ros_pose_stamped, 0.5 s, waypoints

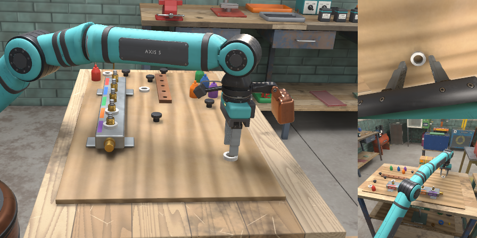R 973 -355 48, 0 0 -100, -7 100 0, 49. Camera 788 -1309 525, 5 92 -40, 100 -4 5
pose: {position: {x: 0.9729, y: -0.3552, z: 0.0485}, orientation: {x: -0.034, y: 0.999, z: 0.001, w: 0.001}}
gripper: {position: 0.0486}

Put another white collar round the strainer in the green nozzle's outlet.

pose: {position: {x: 0.9730, y: -0.3532, z: 0.0265}, orientation: {x: -0.034, y: 0.999, z: 0.001, w: -0.002}}
gripper: {position: 0.0496}
